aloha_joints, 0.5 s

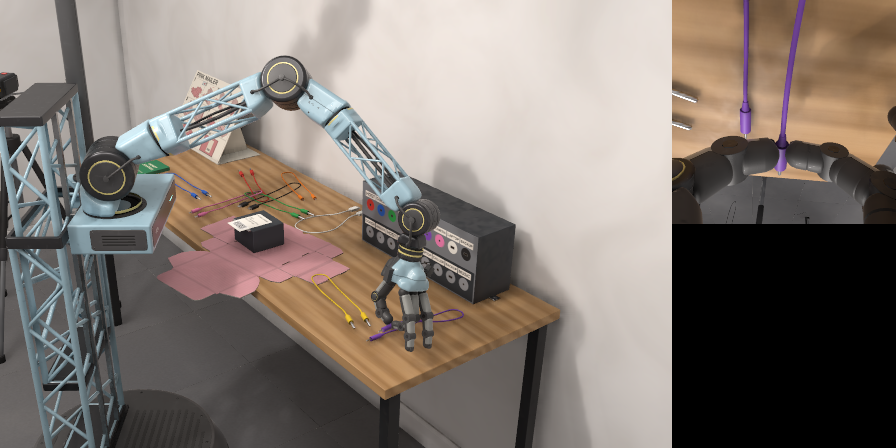R joints -6 61 -34 80 21 56 23, 765 -242 57, -22 -16 -96, 63 -78 -1, 4, tips 0 -16 158, 30 95 176, 0 11 161, -30 94 177. Torso joints 536. Base. Camera 611 -1929 1112, 1 91 -42, 100 -1 0
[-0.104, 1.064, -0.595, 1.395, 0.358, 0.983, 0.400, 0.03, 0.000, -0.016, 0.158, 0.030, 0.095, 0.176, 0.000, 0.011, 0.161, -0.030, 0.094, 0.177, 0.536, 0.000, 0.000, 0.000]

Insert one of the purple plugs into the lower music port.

[-0.132, 1.001, -0.551, 1.447, 0.249, 0.886, 0.168, 0.00, 0.000, -0.007, 0.153, 0.030, 0.095, 0.176, 0.000, -0.003, 0.152, -0.030, 0.095, 0.176, 0.536, 0.000, 0.000, 0.000]
